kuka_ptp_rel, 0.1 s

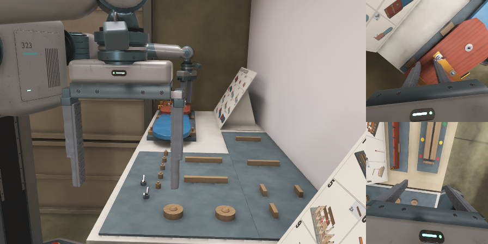R joints 99 55 -91 88 -85 96 -73, 641 -418 177, 0 0 -100, -96 -28 0, 128. L joints 90 97 -93 86 90 -87 -29, 373 766 76, 0 -1 -100, -31 -95 1, 43. Torso joints 645. Base. Camera 837 -777 360, -29 93 -24, 95 30 2

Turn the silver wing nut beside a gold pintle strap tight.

L: PTP_REL {A1 -0.20, A2 -0.58, A3 0.16, A4 0.60, A5 -0.01, A6 0.17, A7 2.48}
L: GRIP(42.9)
